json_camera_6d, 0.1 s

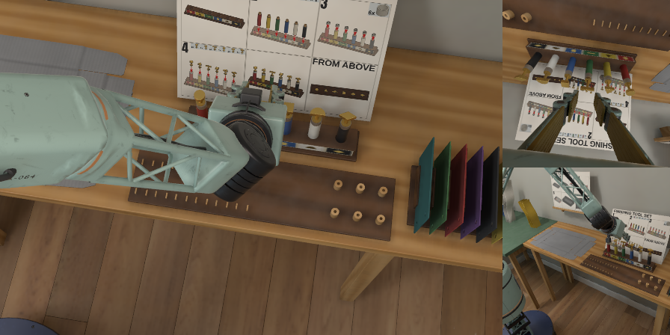R 13 -137 1222, 10 -38 92, -99 -15 5, 42. Base. Camera 1278, 0 -35 -94
{"arm": {"position": [0.013, -0.137, 1.222], "rotation": [-0.115, 0.912, 0.393, -0.988, -0.146, 0.051], "gripper": 0.042}, "base": [0.000, 0.000, 0.000]}

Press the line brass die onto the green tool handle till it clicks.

{"arm": {"position": [0.013, -0.136, 1.221], "rotation": [-0.113, 0.910, 0.399, -0.988, -0.145, 0.052], "gripper": 0.042}, "base": [0.000, 0.000, 0.000]}
